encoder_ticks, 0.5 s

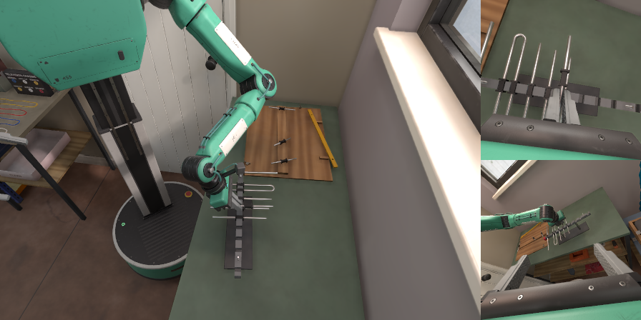R joints -16 37 23 142 -86 78 -10, 364 -235 471, 33 82 -47, 74 -53 -41, 110. L joints 34 32 -67 101 17 -101 -63, 523 219 169, 27 42 -87, 85 -52 0, 6. Torso joints 929. Base. Camera 911 -9 908, -56 34 -76, 51 86 1
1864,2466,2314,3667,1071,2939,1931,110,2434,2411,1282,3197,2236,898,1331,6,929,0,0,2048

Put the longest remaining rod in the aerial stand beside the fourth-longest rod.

1863,2466,2315,3668,1071,2939,1931,110,2456,2316,1262,3079,2216,925,1328,0,929,0,0,2048
